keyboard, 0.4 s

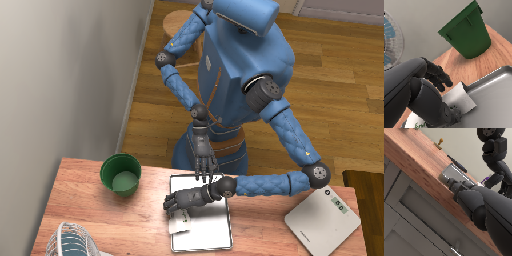R 129 1172 484, 3 95 -32, 7 -32 -95, 28, tips 58 103 74, 33 143 96, 6 154 101, -22 144 97. L 15 1105 294, -36 93 -8, 90 37 21, 45, tips 19 -18 123, 26 -79 125, 6 -80 125, -15 -77 121. Camera 2161, 6 87 49, 100 -7 0

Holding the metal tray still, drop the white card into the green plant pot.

R> x15 ring 0 -3 0 L> a3 f2 s3 e1 z4 thumb 0 4 0 ring 0 -1 0
